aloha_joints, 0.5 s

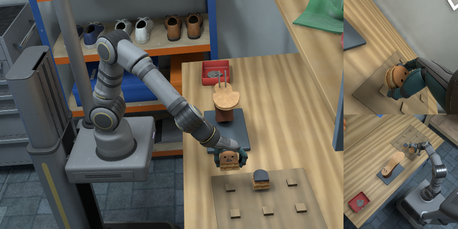R joints 7 11 -30 115 52 36 -78, 456 -182 106, 1 -1 -100, 100 9 1, 52, tips 13 6 105, 17 71 105, 3 71 106. Torso joints 485. Base. Camera 444 -1151 1002, -12 80 -58, 99 7 -10
[0.125, 0.186, -0.517, 2.002, 0.906, 0.633, -1.365, 0.65, 0.013, 0.006, 0.105, 0.017, 0.071, 0.105, 0.003, 0.071, 0.106, 0.485, 0.000, 0.000, 0.000]

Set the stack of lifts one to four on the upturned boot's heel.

[0.009, -0.024, -0.506, 1.931, 0.511, 0.733, -0.910, 0.47, 0.014, 0.025, 0.103, 0.017, 0.059, 0.104, 0.003, 0.063, 0.104, 0.485, 0.000, 0.000, 0.000]
